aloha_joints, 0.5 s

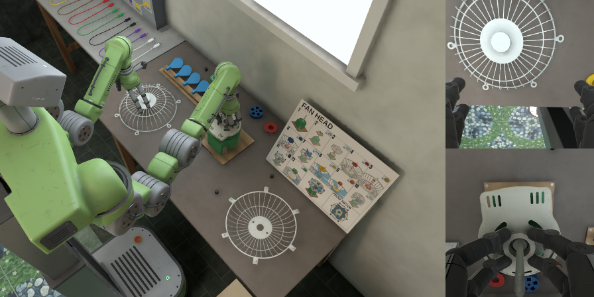R joints -20 39 39 24 134 129 63, 631 1 148, -1 0 -100, -1 100 0, 18, tips 19 -17 145, 18 17 145, -18 17 145, -18 -18 145. L joints 20 -33 95 56 73 -163 143, 420 323 167, 0 0 -100, 0 -100 0, 126, tips 18 74 147, 18 -74 147, -18 -74 147, -18 74 147. Torso joints 732. Base. Camera 33 -656 1350, 35 40 -84, 75 -66 0
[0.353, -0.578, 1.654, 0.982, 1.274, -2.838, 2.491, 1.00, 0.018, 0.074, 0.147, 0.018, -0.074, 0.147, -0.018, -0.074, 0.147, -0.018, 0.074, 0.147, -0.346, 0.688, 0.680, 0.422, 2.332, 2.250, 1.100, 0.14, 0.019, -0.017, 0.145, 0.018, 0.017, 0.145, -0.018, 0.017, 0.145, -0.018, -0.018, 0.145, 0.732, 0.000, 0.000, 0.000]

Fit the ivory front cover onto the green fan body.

[0.353, -0.578, 1.653, 0.981, 1.274, -2.838, 2.491, 1.00, 0.018, 0.074, 0.147, 0.018, -0.074, 0.147, -0.018, -0.074, 0.147, -0.018, 0.074, 0.147, -0.347, 0.685, 0.643, 0.439, 2.356, 2.214, 1.124, 0.02, 0.018, -0.009, 0.142, 0.018, 0.004, 0.141, -0.018, 0.005, 0.141, -0.018, -0.004, 0.140, 0.732, 0.000, 0.000, 0.000]
